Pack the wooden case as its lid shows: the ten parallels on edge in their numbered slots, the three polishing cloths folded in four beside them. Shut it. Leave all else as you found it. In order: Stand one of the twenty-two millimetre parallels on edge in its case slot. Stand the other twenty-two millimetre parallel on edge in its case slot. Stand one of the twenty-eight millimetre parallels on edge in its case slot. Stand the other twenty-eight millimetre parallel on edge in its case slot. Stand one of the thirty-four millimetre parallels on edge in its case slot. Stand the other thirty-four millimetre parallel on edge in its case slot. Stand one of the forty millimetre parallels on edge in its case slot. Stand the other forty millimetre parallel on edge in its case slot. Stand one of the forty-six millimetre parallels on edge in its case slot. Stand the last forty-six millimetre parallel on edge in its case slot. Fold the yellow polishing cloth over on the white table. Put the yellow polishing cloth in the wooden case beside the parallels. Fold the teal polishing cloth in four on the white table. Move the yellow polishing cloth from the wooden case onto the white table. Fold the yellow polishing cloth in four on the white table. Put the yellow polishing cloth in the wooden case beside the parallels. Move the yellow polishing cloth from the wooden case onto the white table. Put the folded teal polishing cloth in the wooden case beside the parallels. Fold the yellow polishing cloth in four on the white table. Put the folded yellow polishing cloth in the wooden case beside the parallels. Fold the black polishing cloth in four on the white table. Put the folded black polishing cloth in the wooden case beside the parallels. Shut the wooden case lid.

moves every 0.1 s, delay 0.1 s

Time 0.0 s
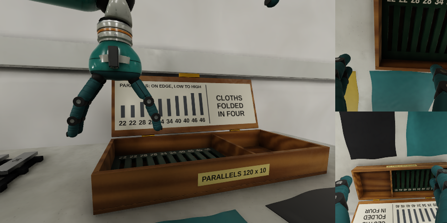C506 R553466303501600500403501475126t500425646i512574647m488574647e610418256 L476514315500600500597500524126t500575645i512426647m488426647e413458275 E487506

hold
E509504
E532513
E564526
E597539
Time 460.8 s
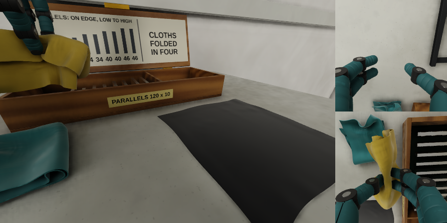C526 R451498310499600502458497591004t500484645i512504646m488506646e525427308 L377503252500600500458500591044t500531646i512470647m488470646e376436178 E475526

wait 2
R501500501
R503500503
R508500508
R513500514
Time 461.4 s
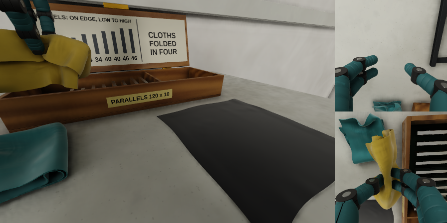C526 R452498311499600502458497591004t500484645i512504646m488506646e525427309 L377503252500600500458500591044t500531646i512470647m488470646e376436178 E475526

R517500519
R520500522
R522500523
R522500523e522499506
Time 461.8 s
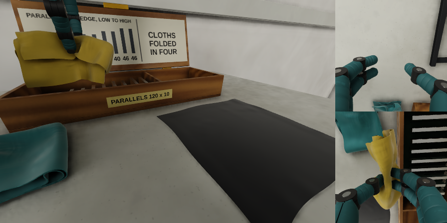C526 R460498319499600502458498591004t500484645i512504646m488506646e533428312 L377503252500600500458500591044t500531646i512470647m488470646e376436178 E475526

R522500524e521499505
R522499523e520501505
R522499523e521503505
R522500524e519502504
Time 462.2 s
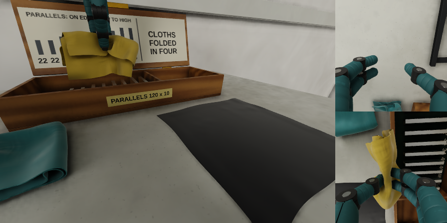C526 R470497329499600502458498591004t500484645i512504646m488506646e542428315 L377503252500600500458500591044t500531646i512470647m488470646e376436178 E475526

R522501524
R522501523
R522498524
R522500523
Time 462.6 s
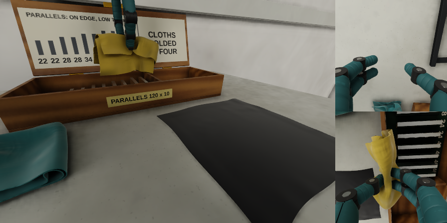C526 R480498340499600502458498591004t500484645i512504646m488506646e550430316 L377503252500600500458500591044t500531646i512470647m488470646e376436178 E475526

R521501523
R521500524e513502501
R520501523e511501500
R519500522
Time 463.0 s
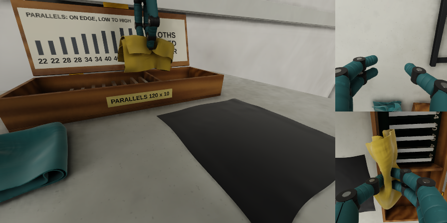C526 R489498350499600502458498591004t500484645i512504646m488506646e556431318 L377503252500600500458500591044t500531646i512470647m488470646e376436178 E475526

R519501521
R518503521
R517501521
R518501521501500501500
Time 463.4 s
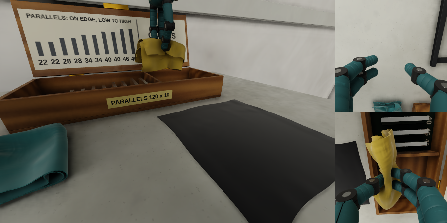C526 R498499359499600502458498591004t500484645i512504646m488506646e560434318 L377504252500600500458500591044t500531646i512470647m488470646e376436178 E475526

R519502521
R518501521
R517501521
R516503520e500502501
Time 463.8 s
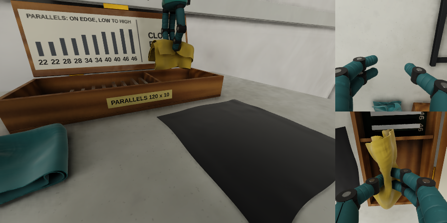C526 R506500368499600502458497591004t500484645i512504646m488506646e563437319 L377504252500600500458500591044t500531646i512470647m488470646e376436178 E475526

R513506515
R509508510
R505511506
R502514503
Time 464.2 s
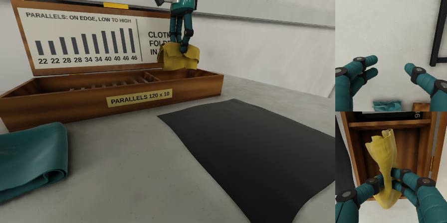C526 R511502374499600502458497591004t500484645i512504646m488506646e564438320 L377503252500600500458500591044t500531646i512470647m488470646e376436178 E475526

R500513501
R500511500
R500507499
hold
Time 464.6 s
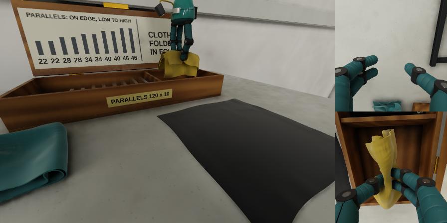C526 R511508375499600502458497591004t500484645i512504646m488506646e564441320 L377503252500600500458500591044t500531646i512470647m488470646e376436178 E475526

R500501500
hold
hold
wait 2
R500502499
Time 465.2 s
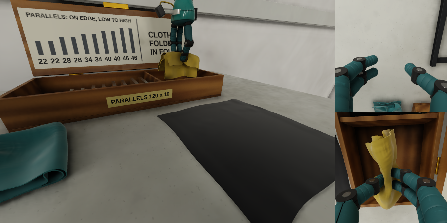C526 R511508375499600503458497591004t500484645i512504646m488506646e564441320 L377503252500600500458500591044t500531646i512470647m488470646e376436178 E475526

R501505498
R502509497
R503512496
R503514496
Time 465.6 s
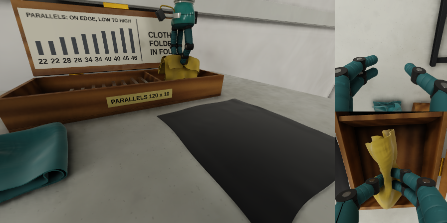C526 R512511374499600503458497591004t500484645i512504646m488506646e565442321 L377503252500600500458500591044t500531646i512470647m488470646e376436178 E475526

R502514497
R502513497
R501512500
R499510503
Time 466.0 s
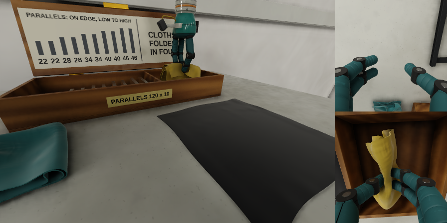C526 R513517372499600503458497591004t500484645i512504646m488506646e567444321 L377503252500600500458500591044t500531646i512470647m488470646e376436178 E475526

R497509505
R496508507
R496507507
R497507508
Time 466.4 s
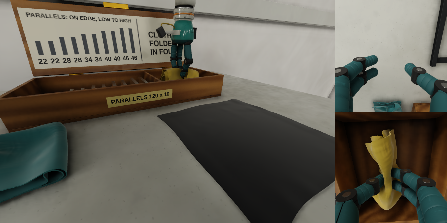C526 R512521375499600502458497590004t500484645i512504646m488506646e564447322 L377503252500600500458500591044t500531646i512470647m488470646e376436178 E475526

R497507508
R496507507
R496505506
R497504505
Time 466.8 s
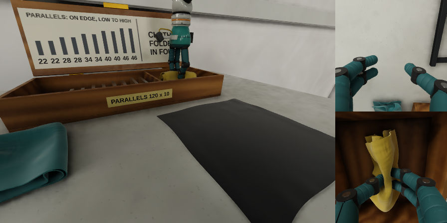C526 R510524378499600502458497590004t500484645i512504646m488506646e560450323 L377503252500600500458500591044t500531646i512470647m488470646e376436178 E475526

R499503503
R500502502
hold
hold
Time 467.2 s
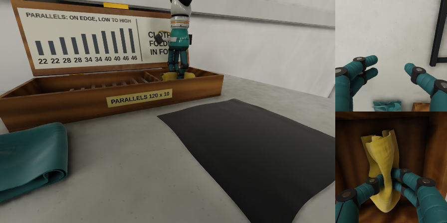C526 R510525380499600503458497590004t500484645i512504646m488506646e558452323 L377503252500600500458500591044t500531646i512470647m488470646e376436178 E475526

hold
R500500500
R500501500
R500503499e499498500
R501505498e500498500
R501506497
R502507496
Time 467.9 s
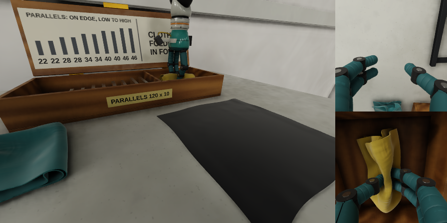C526 R510526379499600503457497590004t500484645i512504646m488506646e558451323 L377503252500600500458500591044t500531646i512470647m488470646e376436178 E475526

R503508494
R503507494
R503505494
R503504495
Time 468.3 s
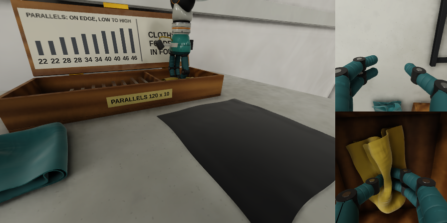C526 R511529377499600503457497590004t500484645i512504646m488506646e561451323 L377503252500600500458500591044t500531646i512470647m488470646e376436178 E475526

hold
R500502499
hold
hold
